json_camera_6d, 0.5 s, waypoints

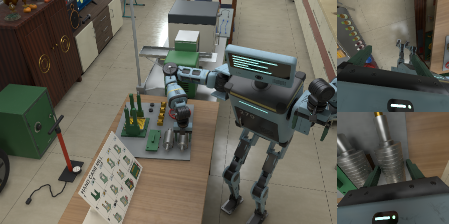R 90 170 1955, 3 78 62, 99 4 -10, 70. L 580 82 1320, 3 79 62, -76 -38 53, 110. Base. Camera 1390, -3 -79 -62
{"right": {"position": [0.090, 0.170, 1.955], "rotation": [0.103, -0.619, 0.779, 0.994, 0.038, -0.101], "gripper": 0.070}, "left": {"position": [0.580, 0.082, 1.320], "rotation": [-0.649, 0.484, -0.587, -0.760, -0.382, 0.526], "gripper": 0.110}, "base": [0.000, 0.000, 0.000]}

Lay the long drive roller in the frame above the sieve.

{"right": {"position": [0.091, 0.173, 1.958], "rotation": [0.102, -0.618, 0.779, 0.994, 0.037, -0.100], "gripper": 0.045}, "left": {"position": [0.580, 0.081, 1.320], "rotation": [-0.650, 0.484, -0.587, -0.760, -0.382, 0.526], "gripper": 0.110}, "base": [0.000, 0.000, 0.000]}
